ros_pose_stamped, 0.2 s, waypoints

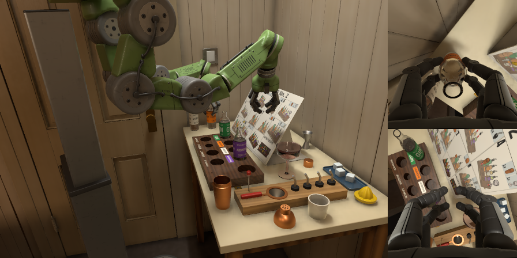R 535 -139 237, 24 29 -93, 76 -65 0, 14, tips 18 -16 145, 18 15 145, -18 15 145, -18 -14 145. L 607 326 98, 16 5 -98, 30 -96 0, 33, tips 19 25 146, 18 -25 146, -18 -25 146, -18 25 146. Base. Camera -155 -800 529, 46 81 -36, 85 -52 -7
right_pose: {position: {x: 0.5349, y: -0.1391, z: 0.2373}, orientation: {x: -0.890, y: -0.413, z: -0.174, w: 0.083}}
right_gripper: {position: 0.0144}
right_thumb: {thumb_x: 0.0184, thumb_y: -0.0158, thumb_z: 0.1451}
right_index: {index_x: 0.0184, index_y: 0.0146, index_z: 0.1449}
right_middle: {middle_x: -0.0184, middle_y: 0.0148, middle_z: 0.1449}
right_ring: {ring_x: -0.0184, ring_y: -0.0142, ring_z: 0.1450}
left_pose: {position: {x: 0.6067, y: 0.3263, z: 0.0980}, orientation: {x: -0.985, y: -0.149, z: -0.086, w: 0.013}}
left_gripper: {position: 0.0332}
left_thumb: {thumb_x: 0.0189, thumb_y: 0.0246, thumb_z: 0.1458}
left_index: {index_x: 0.0184, index_y: -0.0246, index_z: 0.1458}
left_middle: {middle_x: -0.0184, middle_y: -0.0250, middle_z: 0.1460}
left_ring: {ring_x: -0.0184, ring_y: 0.0255, ring_z: 0.1461}
base: {forward: 0.0000, left: 0.0000, turn_left: 0.000}

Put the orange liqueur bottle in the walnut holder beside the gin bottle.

right_pose: {position: {x: 0.5335, y: -0.1949, z: 0.2529}, orientation: {x: -0.908, y: -0.365, z: -0.193, w: 0.078}}
right_gripper: {position: 0.0055}
right_thumb: {thumb_x: 0.0184, thumb_y: -0.0098, thumb_z: 0.1431}
right_index: {index_x: 0.0184, index_y: 0.0056, index_z: 0.1419}
right_middle: {middle_x: -0.0184, middle_y: 0.0058, middle_z: 0.1419}
right_ring: {ring_x: -0.0184, ring_y: -0.0052, ring_z: 0.1420}
left_pose: {position: {x: 0.6065, y: 0.3262, z: 0.0992}, orientation: {x: -0.985, y: -0.149, z: -0.086, w: 0.014}}
left_gripper: {position: 0.0184}
left_thumb: {thumb_x: 0.0184, thumb_y: 0.0118, thumb_z: 0.1414}
left_index: {index_x: 0.0184, index_y: -0.0051, index_z: 0.1391}
left_middle: {middle_x: -0.0184, middle_y: -0.0047, middle_z: 0.1386}
left_ring: {ring_x: -0.0184, ring_y: 0.0044, ring_z: 0.1385}
